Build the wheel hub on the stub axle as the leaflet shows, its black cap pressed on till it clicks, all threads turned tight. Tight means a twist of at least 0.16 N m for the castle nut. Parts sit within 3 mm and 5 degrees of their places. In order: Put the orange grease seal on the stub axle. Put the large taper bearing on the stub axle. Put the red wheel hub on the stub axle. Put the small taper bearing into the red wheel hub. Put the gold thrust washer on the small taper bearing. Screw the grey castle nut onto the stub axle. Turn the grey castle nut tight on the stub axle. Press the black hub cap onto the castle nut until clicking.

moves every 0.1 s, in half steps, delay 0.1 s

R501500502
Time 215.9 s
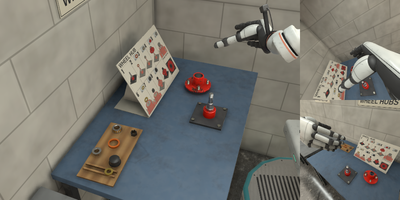C540 R569637506428545553562505579136t521485675i530648677m506649678r482650673l460647646e683632496

B501503497
B503512491
B507524482
B511536473
B514545466
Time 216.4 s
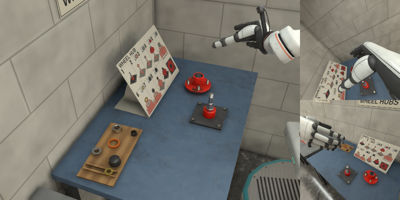C540 R565637503432545557566506574136t521485675i530648677m506649678r482650673l460647646e679632488

B517551461
R500498500 B519556457
B519559455
B519560453
B519558454
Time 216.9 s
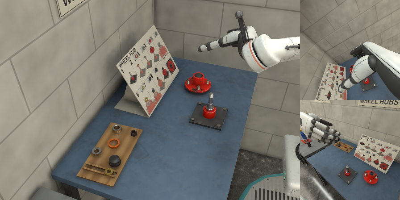C540 R555637496442545567577505563136t521484675i530648677m506649678r482650673l460647646e664632463

B518553459
B516548463
B512540469
B508529477
B505518486
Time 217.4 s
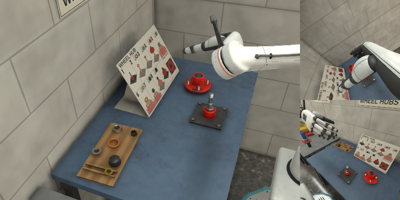C540 R545637492451545575585505552136t521484675i530648677m506649678r482650673l460647646e649632445

hold
hold
B500500500
Ri499500500m500497500
Ri497500500m500473498r500485502l500497502
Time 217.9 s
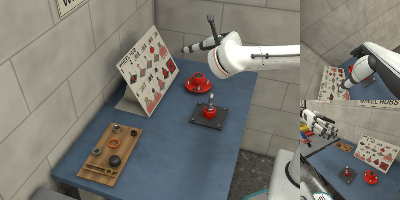C540 R545637492452545575585505552136t521484675i530648677m506648678r482650673l460647646e648632444

Ri494500500m501438479r501441491l502469509
Ri493500499m502424446r502417458l509424494
Rm503447440r503432425l510415454
Rm502479458r502470436l506448436
Rm501496485l501488453
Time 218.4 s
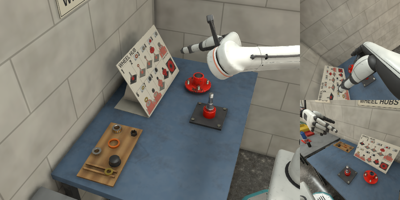C540 R545637492452545575585505552097t521484675i522643678m509563613r485557599l470553598e648632444

Rm500498491r501500492l500501479
Ri500501500m500499494r501500497l501501493
R490506501499498499500t500506501i500496500m500500495l501500496
R473514500498496494500t500511501i500490500
R449526497495492488500t500514501i500488500
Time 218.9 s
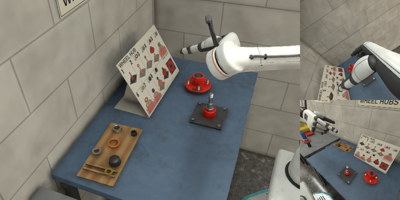C540 R540640492452548573584503554084t522493677i522635678m509562606r486557594l470555585e645632443

R429538496494488484500t500513500i500489500
R417548494493486483500t500512500i500488500
R413552492493484483500t500512500i500488500
R411556493493482483500t500513500i500489500
R414560494491482484500t500512500i500488494
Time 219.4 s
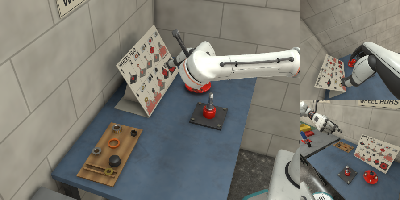C540 R519653490452560564578494563057t522511677i522618678m509562605r486557594l470555585e627635441

R417564494491482484500t500509499i500488488
R418566492491482487500t500509493i499495493
R421568493491482487500t500508490i499499497
R424570493489482488500t500506501i500494500m500500498r500501498l500501498
R424574493489482488500t499494506i500498496m501500500r499500500l500500499
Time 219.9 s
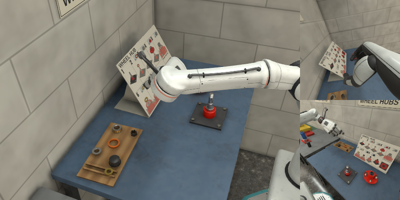C540 R496673487454572551567490574037t522526670i521606669m509562605r486557593l470555585e609643439

R430574493491482490500t500496504m500500501
R432578493489482491500t500502491m500500501r500500501
R434578492489482491500t500510493i500496500m500500499r500500499l501500499
R435580493489482491500t501516493i502488498m500499495r500500496l501501497
R437584492489482494500t499500498i500499500m500499500r500500501l501500500
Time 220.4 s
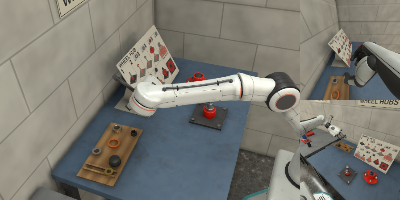C540 R476696484456582537554491584028t522532668i522600665m509562604r486557592l470556583e593654439

R440584492489484494500t500501499i500499499m500500499r500501499l500500499
R441586491489484494500t500503499i501497499m500500496r500501496l500501497
R444588491488482495500t500496497i499506500m500501502r500500501l500500501
R444592491488482495500i499508501r500500503
R451588493489486497500r500500503
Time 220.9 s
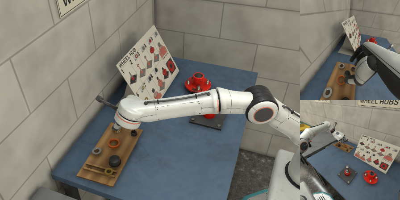C540 R458723481458588521540497592034t522528664i522605665m509562605r486557593l470555584e581667440

R462584494492488497500r500500501
R475566496494490500500
R489548497
R499526499
hold
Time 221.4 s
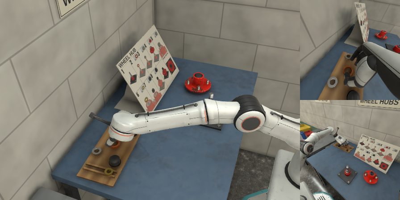C540 R453738479458589516535500594036t522527664i522606665m509562606r486557593l470555584e576674441

R503498500
hold
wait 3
R504494502
hold
hold
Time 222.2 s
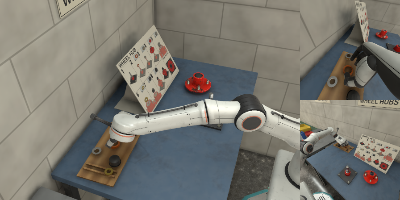C540 R454737479458589516535500594036t522527663i522606665m509562606r486557593l470555584e577674441

hold
R500512503
R497524503
R498534504
R501534501
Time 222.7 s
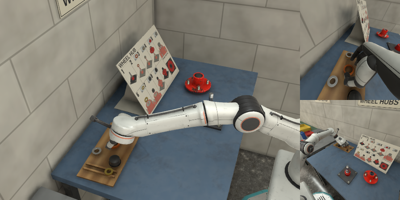C540 R453742480458589516535500594036t522527663i522606665m509562606r486557593l470555584e575676441

R503528500
R503520500
R503508500
hold
hold
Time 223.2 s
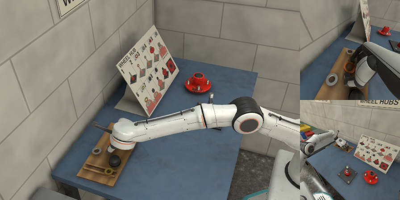C540 R453747480458589516535500594036t522527663i522606665m509562606r486557593l470555584e575677441

R501500501t501502496i501497495
R500504503t502505491i502495491
R500504503i501495493
R500504503t501504496i501496497
R499502501t500503499i500496499
R499504501i501495500
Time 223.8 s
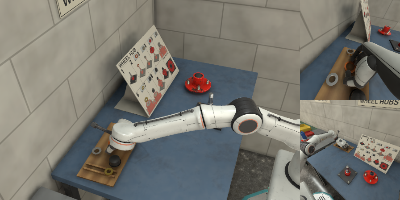C540 R452749480458589516535500594026t524533655i523599657m509562606r486557593l470555584e574678441

R501504501t499498502i500499499
R501506501t499501502i500498499m500500498r500500499l501500499
R501506501499500499500t500503501i500497499m500499495r500500496l501501496
Rt500504499
Rm500500495r500500496l501501496
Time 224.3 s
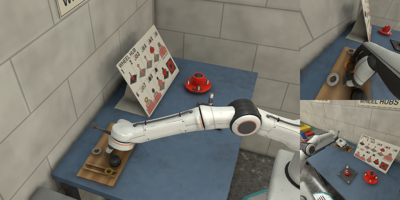C540 R452749480458590515535500594027t523532656i524598656m509561601r486557590l470556581e573679441

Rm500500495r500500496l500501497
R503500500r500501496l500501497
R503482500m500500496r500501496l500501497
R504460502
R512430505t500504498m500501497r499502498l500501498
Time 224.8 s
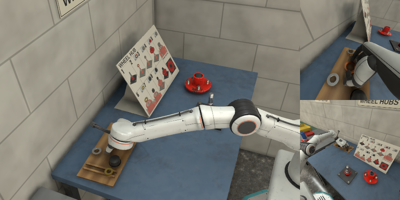C540 R452746480459590515535500594026t523532656i524597656m509562595r486558584l470558576e574678441

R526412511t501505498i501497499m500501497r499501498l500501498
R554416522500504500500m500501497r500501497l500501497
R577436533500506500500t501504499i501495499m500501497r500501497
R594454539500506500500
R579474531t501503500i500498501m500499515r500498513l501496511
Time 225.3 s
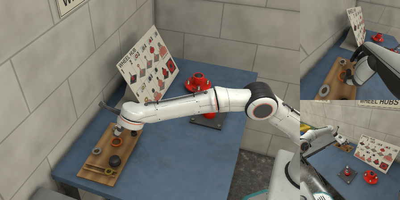C540 R467727487458589517537500593018t524538654i525592655m509563590r486560581l469559573e589658444

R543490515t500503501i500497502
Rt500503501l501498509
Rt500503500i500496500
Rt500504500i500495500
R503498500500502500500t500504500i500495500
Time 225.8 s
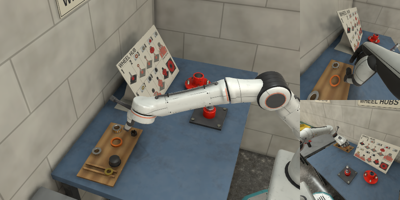C540 R472726489459590517538500592009t524544655i525587657m509562606r486557594l470555585e593654445

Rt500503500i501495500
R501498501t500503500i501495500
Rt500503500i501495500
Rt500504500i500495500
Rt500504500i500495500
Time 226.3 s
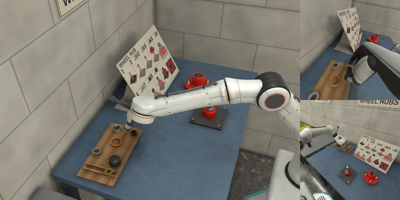C540 R472726489459590517539500592001t524549655i526579657m509562606r486557594l470555585e592655445

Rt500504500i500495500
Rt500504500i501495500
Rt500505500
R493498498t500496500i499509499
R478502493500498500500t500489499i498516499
